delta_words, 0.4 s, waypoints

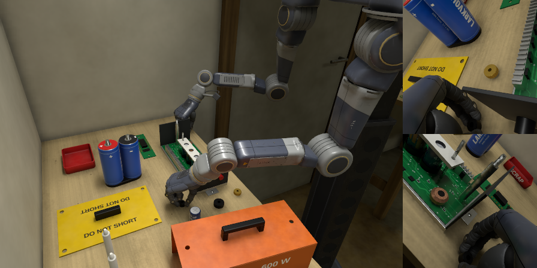R -49 596 1012, 0 100 1, -74 1 -67, 10, tips 14 34 124, 24 59 125, 7 59 126, -10 43 56, -22 42 51. L -43 596 600, 0 100 0, 95 0 -31, 10, tips 15 -32 124, 24 -56 125, 6 -57 125, -10 -43 56, -22 -42 51. Base. Camera 611, 1 51 86, 100 -3 0

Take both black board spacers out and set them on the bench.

R right 0 open 2t500498500i500502500m500502500r500500500l501500500 L right 0 open 3t500502500i500498500m500498500r500501500l500500500 B500500500
